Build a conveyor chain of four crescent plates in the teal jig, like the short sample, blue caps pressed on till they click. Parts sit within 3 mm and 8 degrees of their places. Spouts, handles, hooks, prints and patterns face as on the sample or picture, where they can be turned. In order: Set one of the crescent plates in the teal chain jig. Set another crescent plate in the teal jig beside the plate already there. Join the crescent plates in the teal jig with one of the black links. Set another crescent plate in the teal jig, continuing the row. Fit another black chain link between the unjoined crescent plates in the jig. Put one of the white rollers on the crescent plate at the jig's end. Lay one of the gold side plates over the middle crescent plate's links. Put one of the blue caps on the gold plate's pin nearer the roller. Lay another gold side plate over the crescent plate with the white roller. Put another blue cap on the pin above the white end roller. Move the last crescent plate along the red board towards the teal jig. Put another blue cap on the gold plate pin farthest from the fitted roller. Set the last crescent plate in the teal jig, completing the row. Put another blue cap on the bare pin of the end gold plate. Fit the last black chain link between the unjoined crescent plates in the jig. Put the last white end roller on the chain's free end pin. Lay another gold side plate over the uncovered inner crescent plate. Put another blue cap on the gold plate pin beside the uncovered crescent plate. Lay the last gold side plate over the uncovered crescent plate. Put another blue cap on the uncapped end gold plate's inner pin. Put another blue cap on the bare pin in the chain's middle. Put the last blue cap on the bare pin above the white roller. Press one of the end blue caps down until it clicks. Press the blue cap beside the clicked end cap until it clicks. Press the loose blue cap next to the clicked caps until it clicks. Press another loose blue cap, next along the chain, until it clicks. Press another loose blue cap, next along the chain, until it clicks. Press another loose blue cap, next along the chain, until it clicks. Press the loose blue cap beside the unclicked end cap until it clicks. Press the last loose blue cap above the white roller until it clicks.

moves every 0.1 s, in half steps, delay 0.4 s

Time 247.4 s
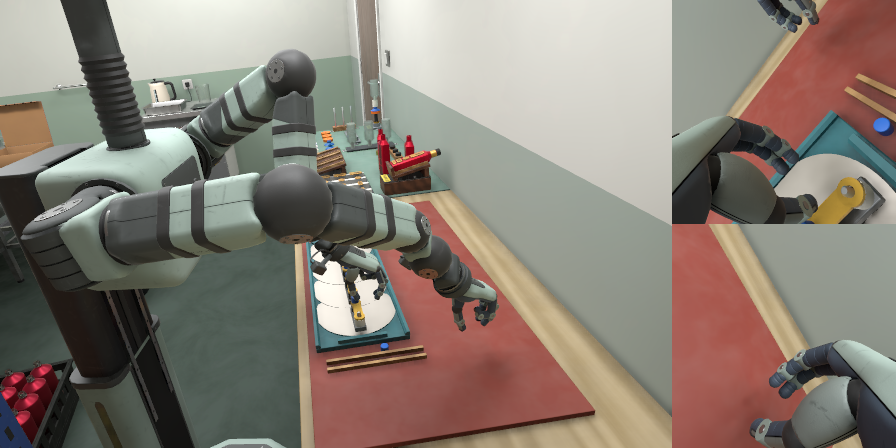C525 R551634412500600499593500536029t512518605i520560605m506560605r491534555e482547366 L503635443499600500401500489029t512481604i520440605m506440605r492467555e476522458

Lt500517501i496481501m499517483
Lt501524499i496476498m499522467
Lt501522498i495481497m500515467
Li496489497m500506478
Lm501500490
Lm501500495
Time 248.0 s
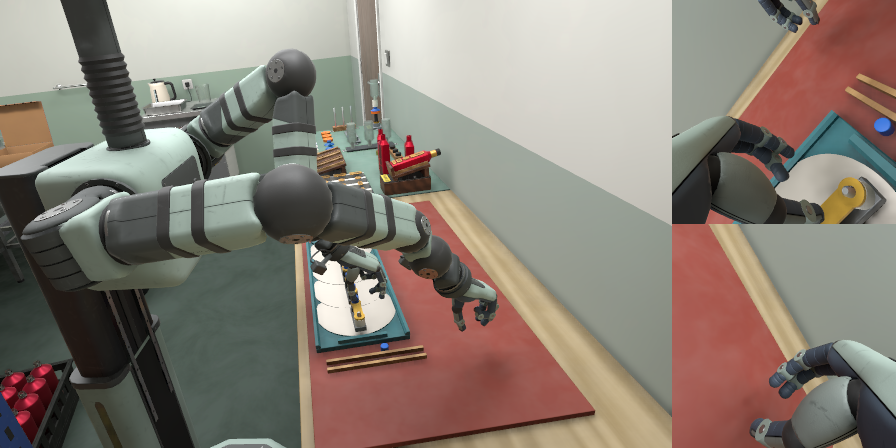C525 R551634412500600499593500536029t512518605i520560605m506560605r491534555e482547366 L503635443500600500401500489040t512492606i518426607m505454594r492467555e476522458

hold
hold
Lm500500499
hold
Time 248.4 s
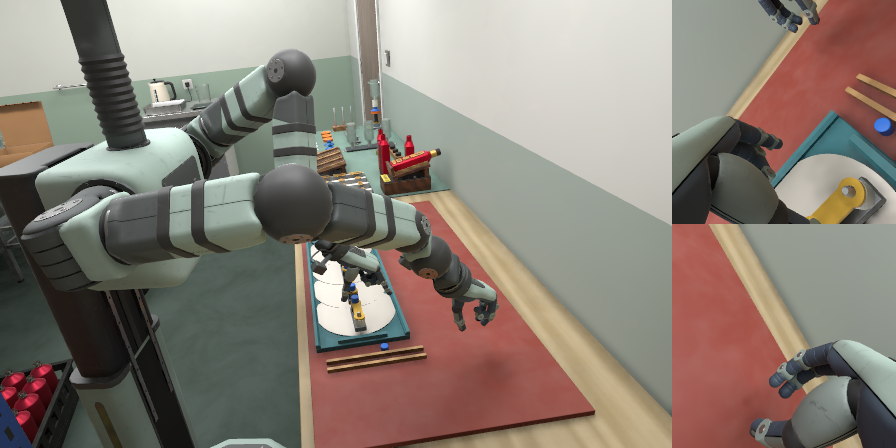C525 R551634412500600499593500536029t512518605i520560605m506560605r491534555e482547366 L503635443500600500401500489059t513510603i513413604m505463565r492467555e476522458

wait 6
L500498498t500498501i500501500e506504509
L503494485t500491501i500504501e509506515
L508494470t500488501i500507500e510512510
L514512450t500487501i500507500e518538498
L519536433t499488500i499508499e525564485
L518552429t500489500i500508500e528582478
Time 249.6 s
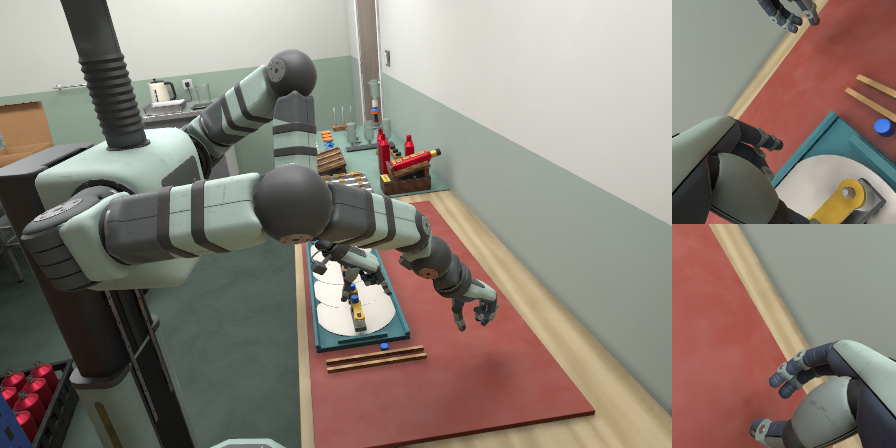C525 R551634412500600499593500536029t512518605i520560605m506560605r491534555e482547366 L503634443500600500401500489057t513509604i513415605m505463562r492467555e477522459

L518552437t500489500i500510500e525586485
L512546457t500490500i500511500e519574494
L505534476t500491500i500510500e515560501
L500518492t500502500i500502500
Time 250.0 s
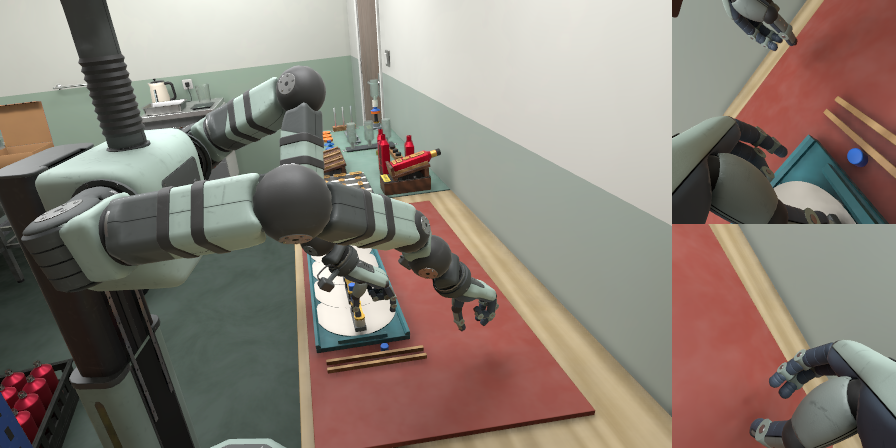C525 R551634412500600499593500536029t512518605i520560605m506560605r491534555e482547366 L507639431499600500401499489036t513493605i513425605m505463562r492467555e480529458

Lt500496499i500507499m500500499r500500499
Lt500500499i500503500m499500500r500499500
Lt500496500i500504500
Lt500495499i500506499
